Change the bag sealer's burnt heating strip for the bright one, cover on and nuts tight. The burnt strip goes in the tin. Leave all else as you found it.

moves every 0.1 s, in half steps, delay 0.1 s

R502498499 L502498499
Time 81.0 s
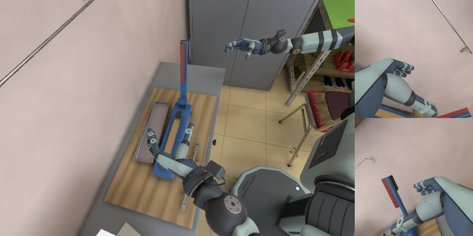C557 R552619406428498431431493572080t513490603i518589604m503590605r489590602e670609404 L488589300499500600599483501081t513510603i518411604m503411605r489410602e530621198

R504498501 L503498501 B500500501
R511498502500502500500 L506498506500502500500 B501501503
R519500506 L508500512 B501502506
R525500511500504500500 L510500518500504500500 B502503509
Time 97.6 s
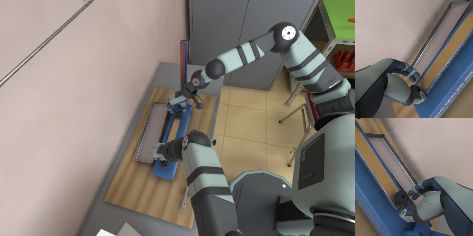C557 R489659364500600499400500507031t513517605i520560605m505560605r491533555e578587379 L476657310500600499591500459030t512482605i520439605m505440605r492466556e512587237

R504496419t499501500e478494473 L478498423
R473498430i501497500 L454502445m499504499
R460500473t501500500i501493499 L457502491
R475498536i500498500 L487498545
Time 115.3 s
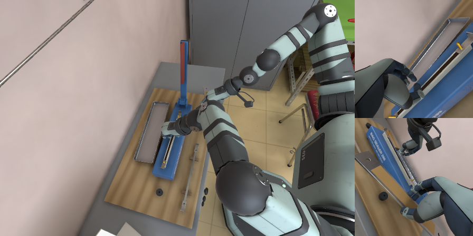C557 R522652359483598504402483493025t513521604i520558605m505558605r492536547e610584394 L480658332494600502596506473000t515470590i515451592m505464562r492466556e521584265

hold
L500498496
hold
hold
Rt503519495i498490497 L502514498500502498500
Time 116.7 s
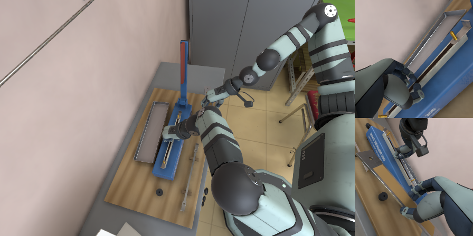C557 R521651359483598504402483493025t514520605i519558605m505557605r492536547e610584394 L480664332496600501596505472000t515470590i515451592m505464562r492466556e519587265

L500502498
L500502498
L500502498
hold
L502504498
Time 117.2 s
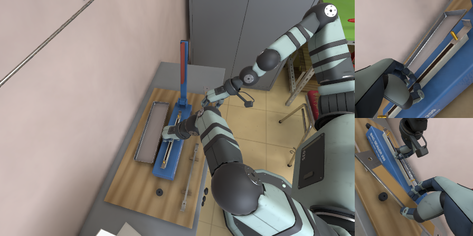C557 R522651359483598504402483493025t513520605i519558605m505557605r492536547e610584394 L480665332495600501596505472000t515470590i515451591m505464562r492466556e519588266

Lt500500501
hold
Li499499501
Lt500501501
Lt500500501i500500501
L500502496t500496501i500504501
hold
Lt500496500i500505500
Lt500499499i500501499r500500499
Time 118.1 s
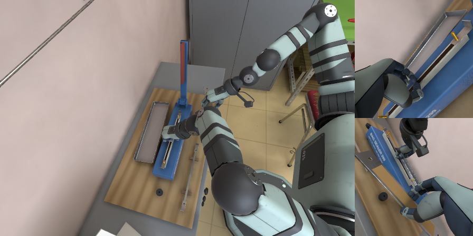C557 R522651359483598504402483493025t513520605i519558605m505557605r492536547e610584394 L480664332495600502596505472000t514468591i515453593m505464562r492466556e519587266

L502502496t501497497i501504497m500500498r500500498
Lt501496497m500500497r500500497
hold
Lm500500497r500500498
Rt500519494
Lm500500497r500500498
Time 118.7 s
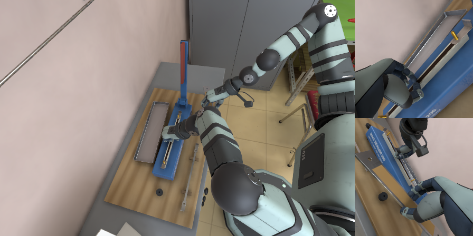C557 R521651359483598504402483493025t513520605i519558605m505557605r492536547e610584394 L480665332496600501596505472000t515469590i516453591m505464559r492466553e519587265

hold
hold
L502494498m500499498r500500498
L502490498
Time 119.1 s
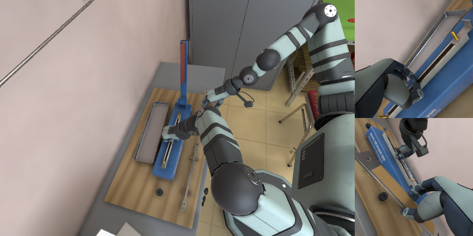C557 R521651359483598504402483493025t512520604i519558605m505558605r492536547e610584394 L480665332496600501596505472000t515469590i516453591m505464556r492466551e519587265

L502488498r500499498
L502486498
L502486498m500500501r500499500
L502488498
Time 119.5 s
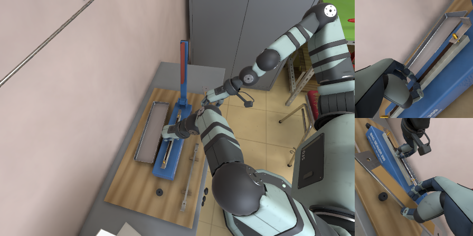C557 R521651359483598504402483493025t512520604i519558605m505558605r492536547e610584394 L480662332496600501596505472000t515468590i516453592m505463554r492465549e520586265

L502492498
hold
hold
hold
hold
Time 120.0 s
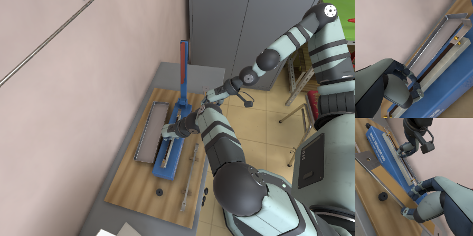C557 R521651359483598504402483493025t512520604i519558605m505558605r492536547e610584394 L480661332495600501596505472000t515468590i516453592m505463555r492465549e520586265

hold
hold
L504500498
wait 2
L502496498
L502492498
L502488498
L502486496
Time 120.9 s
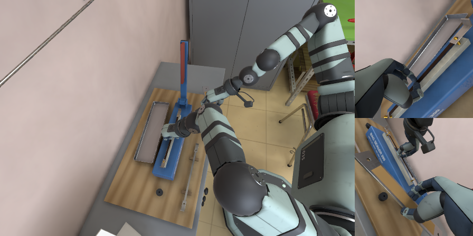C557 R521651359483598504402483493025t512520604i519558605m505558605r492536547e610584394 L480660332496600501596504472000t515468590i516453592m505463555r492465549e520585265

L502484498
L502486498
hold
L502496498
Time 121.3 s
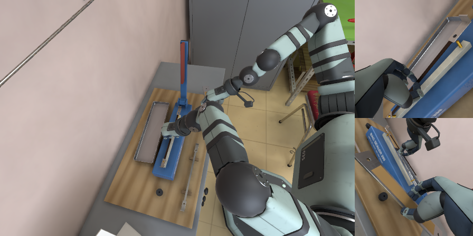C557 R521651359483598504402483493025t512520604i519558605m505558605r492536547e610584394 L480658332496600501596505472000t515468590i516453592m505463555r492465549e521584265

hold
Rt502519495
hold
L500498496
L500498494
hold
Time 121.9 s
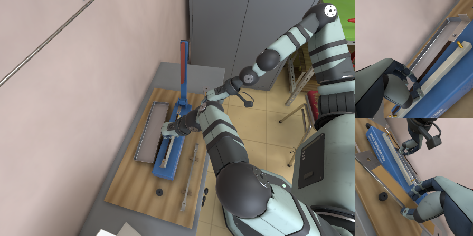C557 R521651359483598504402483493025t512520604i519558605m505558605r492536547e610584394 L480658332496600501596505472000t515468590i516453592m505463555r492465549e521584264

L502496496
L502492498
L502490498
L500490498
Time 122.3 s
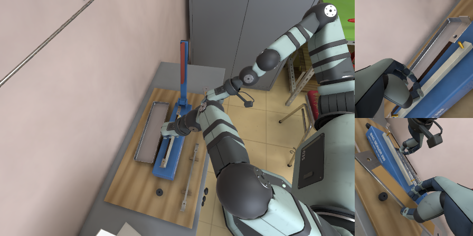C557 R521651359483598504402483493025t512520604i519558605m505558605r492536547e610584394 L480656331496600501596505472000t515468590i516453592m505463555r492465549e521583264

L500490496
L502492496t500497499
hold
hold
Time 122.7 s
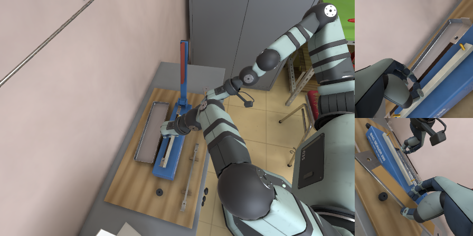C557 R521651359483598504402483493025t512520604i519558605m505558605r492536547e610584394 L480655331496600501596505472000t515468591i516453592m505463555r492465549e521583264

hold
L490488507
L477480516502500502500
L460490527506500504500
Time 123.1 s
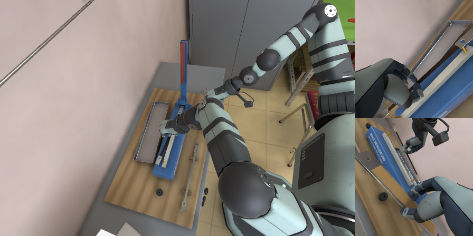C557 R521651359483598504402483493025t512520604i519558605m505558605r492536547e610584394 L477653333495600502596505472000t514469591i516454591m505463555r492465549e522583265

L447506538510500505500
L437522543513500509500
L437532543515500511500
L443542538515500511500
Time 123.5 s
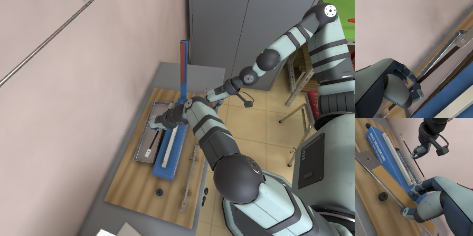C557 R521651359483598504402483493025t512520604i519558605m505558605r492536547e610584394 L466656342491599509596511473000t514469591i516454591m505463555r492465549e521589270

L452546533513502509500
L464544525508502505500
L477536516504500504500t501496497i500502499
L488520507
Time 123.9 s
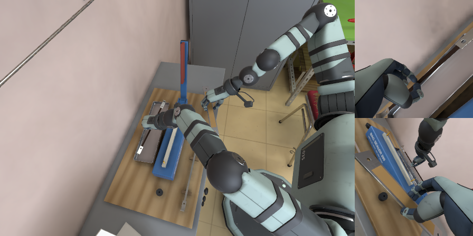C557 R521651359483598504402483493025t512520604i519558605m505558605r492536547e610584394 L455667350486598516595518473000t514469591i516454591m505463555r492465549e519602278

hold
hold
L502498496502500500500
L502498496
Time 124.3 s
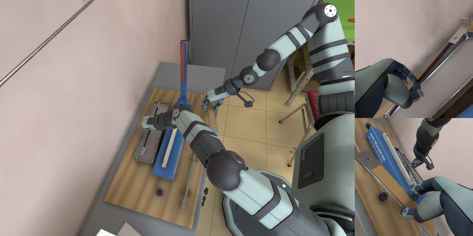C557 R521651359483598504402483493025t512520604i519558605m505558605r492536547e610584394 L455667350486598517595519473000t515468590i515453592m505463555r492465549e519603278

hold
L502502496
L502518498
L500536498
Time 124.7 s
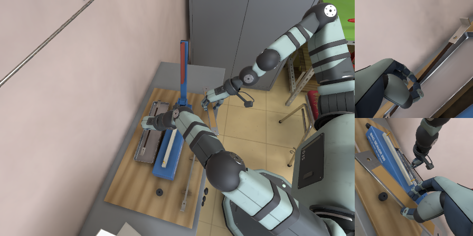C557 R521651359483598504402483493025t512520604i519558605m505558605r492536547e610584394 L455669350486597517595519473000t515468590i515453592m505463555r492465549e518604278

L500544498
L500542496
L502536496
L502528498
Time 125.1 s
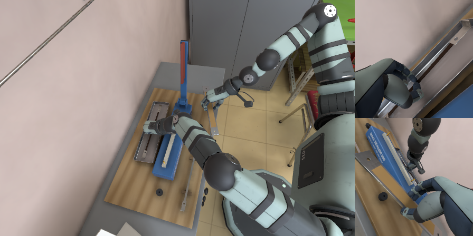C557 R521651359483598504402483493025t512520604i519558605m505558605r492536547e610584394 L454678350486598517595518473000t515468590i515453592m505463555r492465549e518609279

L502514498
Rt503519494i500491497
L502500496
hold
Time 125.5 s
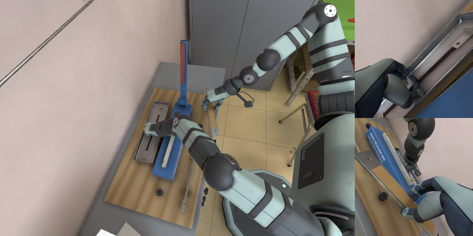C557 R521651359483598504402483493025t513520604i519558605m505558605r492536547e610584394 L455681350486597517595519473000t515468590i515453592m505463555r492465549e517611279

hold
hold
Lt500498499i500502499
L502498498500498500500t500500501i500501500
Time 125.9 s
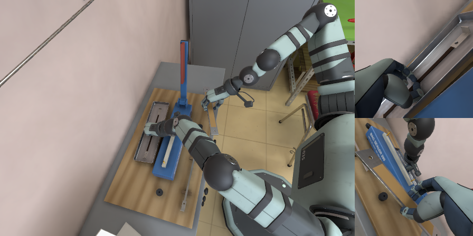C557 R521651359483598504402483493025t514520604i520558605m505558605r492536547e610584394 L455681350486597517595519473000t515468590i515452592m505463555r492465549e517611279

Lt500501500i500499500
L502496498500498500500
L502476496t500502500i500498500
L504450496t500504500i500497500m500500502r500501502
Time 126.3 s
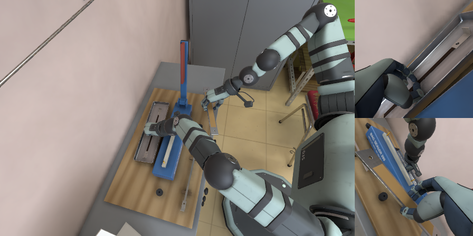C557 R521651359483598504402483493025t514520604i520558605m505558605r492536547e610584394 L455679350486598517595518475000t515469590i515451592m505463555r492465549e518610280

L511428487m500501504r500501504
Rt500518495i499491498 L520418475498500498500m500500505r500501504e498444470
L531418458496500498500m500500504r500500504
L544428445494500496500m500500503
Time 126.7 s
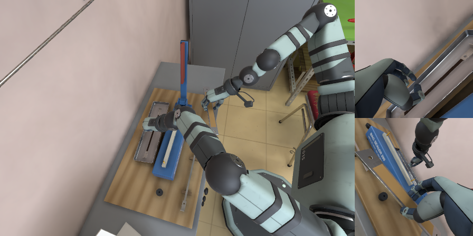C557 R521651359483598504402483493025t513520604i520558605m505558605r492536547e610584394 L459663345486598515595518474004t515472590i515449592m505463560r492466554e518597272

L553446432494498494500r500500502
L559462426494498494500
L565480421492500495500m500500501
L566496419492500495500
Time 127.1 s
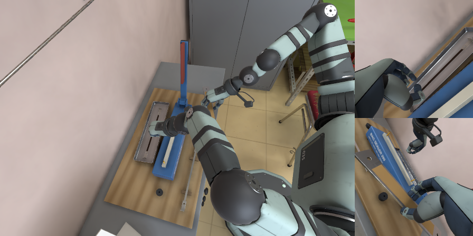C557 R521651359483598504402483493025t513520604i520558605m505558605r492536547e610584394 L471654329489599510596514474004t515473590i515449592m505463562r492466555e519583258

L564510419494498494500
L564520419494498494500e496486448
L563532421492500497500e495494456
L559540426492500497500e496500466
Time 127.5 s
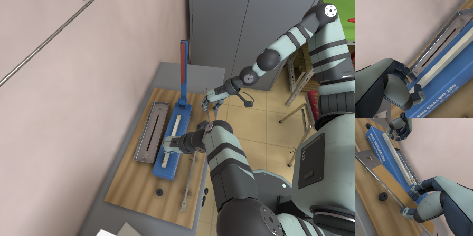C557 R521651359483598504402483493025t513520604i520558605m505558605r492536547e610584394 L485658312491599505596510474004t515473590i515449592m505463562r492466555e519579246

L555548432494498494500
R502498498 L550552440496498496500
L539550453496500498500
L528542464498500498500
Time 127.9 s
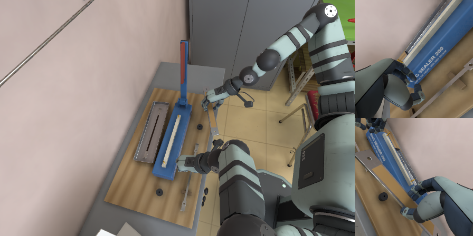C557 R521651359483598504402483493025t513520604i520558605m505558605r492536547e610584394 L495669299493600501596507474004t515473590i515449592m505463562r492466555e517580243

L517522481
hold
L502500498
hold
L502502500
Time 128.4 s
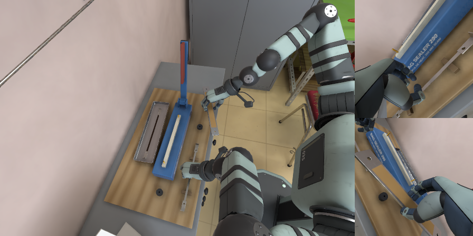C557 R521651359483598504402483493025t513520604i520558605m505558605r492536547e610584394 L497672297494600501596506474004t515473590i515449592m505463562r492466555e516581243

L500510500
L498522500500502500500
L498526500
L500526498502502500500
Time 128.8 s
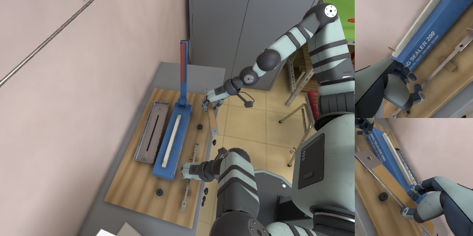C557 R521651359483598504402483493025t513520604i520558605m505558605r492536547e610584394 L497676297494600501596506473004t515473590i515449592m505463562r492466555e515584245

L502524498
L502518498
L500510498
hold
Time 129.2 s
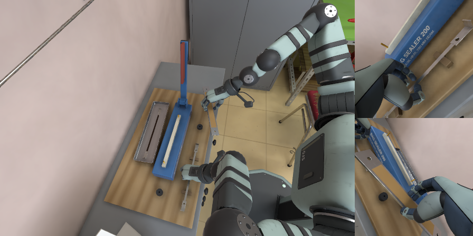C557 R521651359483598504402483493025t513520604i520558605m505558605r492536547e610584394 L497680297494600502596506473004t515473590i515449592m505463562r492466555e513587246

hold
hold
L504496500
hold
hold
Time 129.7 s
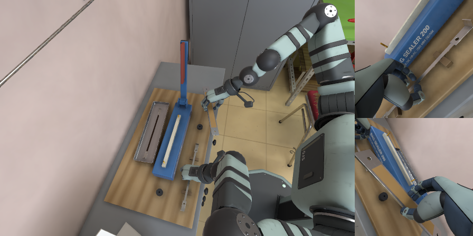C557 R521651359483598504402483493025t513520604i520558605m505558605r492536547e610584394 L497680297494600502596506473004t515473590i515449592m505463562r492466555e513586246

L502498498
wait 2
Lt500499501i500502500
Lt500495501i500505500
Li500505500
Lt500496500i501505500
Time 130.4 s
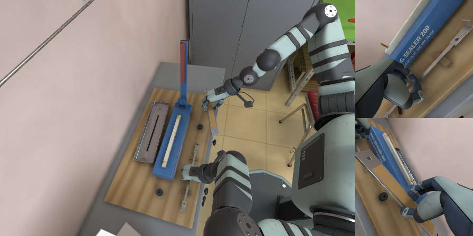C557 R521651359483598504402483493025t513520604i520558605m505558605r492536547e610584394 L497680297494600502596506473000t515469591i515453592m505463562r492466555e514586246

Lt500496499i501505499
Rt502519495m500491496 Lt500499498i500502498m500500499
Lt500498498i500503498m500500497r500500497
hold
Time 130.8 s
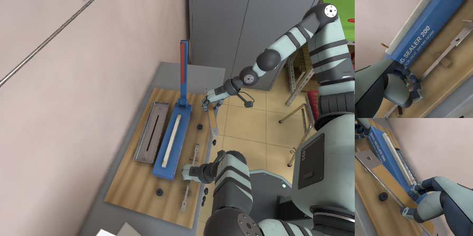C557 R521651359483598504402483493025t513520604i520558605m505557605r492536547e610584394 L497680297494600502596506473000t515469590i516454592m505463561r492466555e514586246

Lt501497499i501504499m500500497
Lm500500497r500500498
hold
Lt500497499i500503498m500500498r500500498
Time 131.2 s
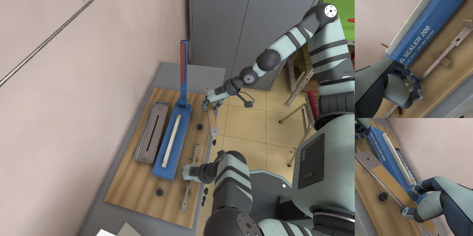C557 R521651359483598504402483493025t513520604i520558605m506557605r492536547e610584394 L497680297494600502596506473000t515469590i516455592m506463558r492466552e514586246

hold
L502498498
L502488498m500500499r500499499
L500474500
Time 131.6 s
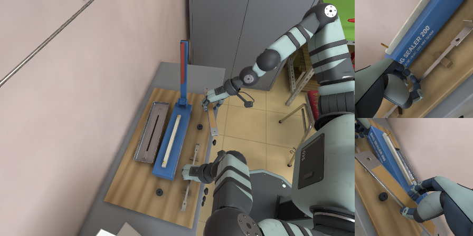C557 R521651359483598504402483493025t513520604i520558605m506557605r492536547e610584394 L497679297494600502596506473000t515469591i516455592m506463556r492466550e514586245

L493462513e505488490
L486456527
L479450542
L476446554
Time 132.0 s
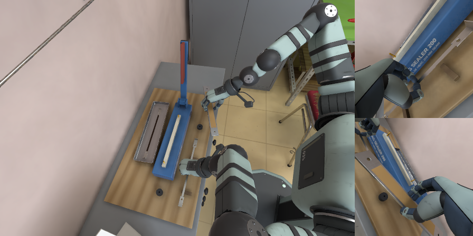C557 R521651359483598504402483493025t513520604i520558605m506557605r492536547e610584394 L494670303494600502596506473000t515469591i516455592m506463556r492465550e516582245

L472446560500500502500
L468450562
L466452565
L467458567500500502500
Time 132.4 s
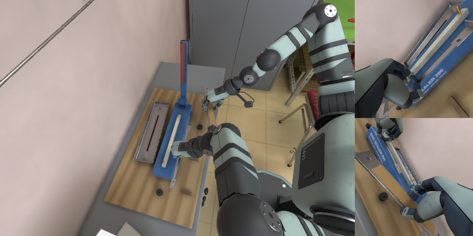C557 R521651359483598504402483493025t513520604i520558605m506557605r492536547e610584394 L488660315494600502596507473000t514469591i516455592m506463556r492465550e519579250

L468472562
L470486558
L477502546
L484514529
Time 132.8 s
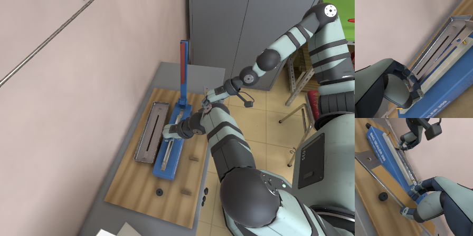C557 R521651359483598504402483493025t513520604i520558605m506557605r492536547e610584394 L480655330493600501596507473000t514469591i516455592m506463556r492465550e522582263

L493512513
L498502502502500502500
hold
hold
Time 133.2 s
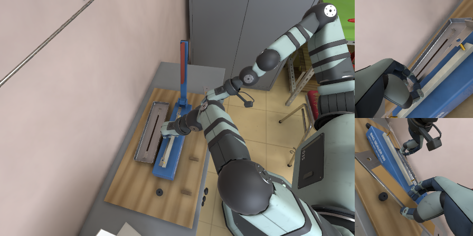C557 R522651359483598504402483493025t513520604i520558605m506557605r492536547e610584394 L479657332493600502596508473000t514469591i516455592m506463556r492465550e522583265

L502506498500498500500
L502514498500496500500
L502514498
L500510498
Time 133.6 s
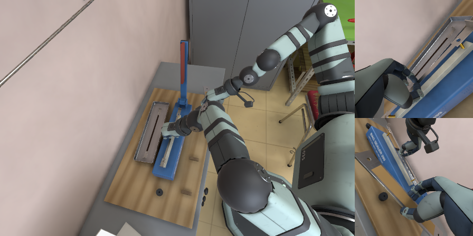C557 R521651359483598504402483493025t513520604i520558605m506557605r492536547e610584394 L479659332493600502596508475000t514469591i516455592m506463556r492465550e522584266

L500504498
L500502498
L502502498
L504502496
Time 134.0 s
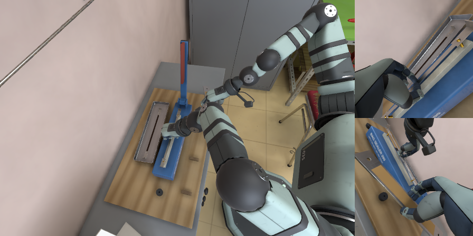C557 R522651359483598504402483493025t513520604i520558605m506557605r492536547e610584394 L479661332492600502596508475000t514469591i516455592m506463556r492465550e521585267

hold
L500500498
hold
hold
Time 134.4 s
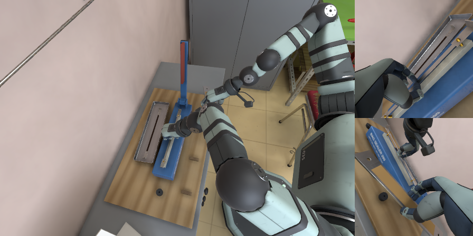C557 R521651359483598504402483493025t513520604i520558605m506557605r492536547e610584394 L479661332492600502596508475000t514469591i516455592m506463556r492465550e521585267

hold
L502506496
L502514496
L502518498e490518505
L502516498
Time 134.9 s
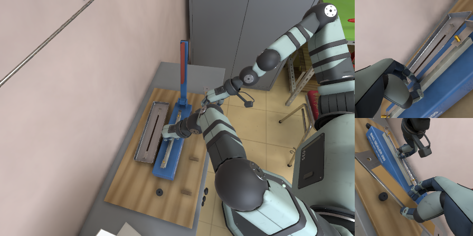C557 R522651359483598504402483493025t513520604i520558605m506557605r492536547e610584394 L479664332492600501596508475000t514469591i516455592m506463556r492465550e520587267

hold
Lt502497499
L500502498
hold
Lt501498499i500502499
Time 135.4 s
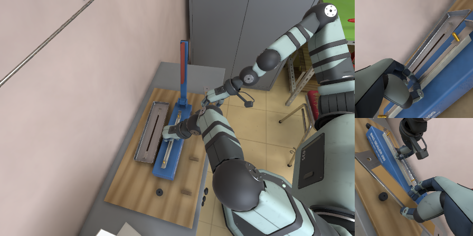C557 R522651359483598504402483493025t513520604i520558605m506557605r492536547e610584394 L479664332492600502596508475000t515469590i516455592m506463556r492465550e520588267

Lt500499500i500501500
L502502498500498500500t500501500i500499500
hold
L502498498500498500500t500502500i500498500
L502480498
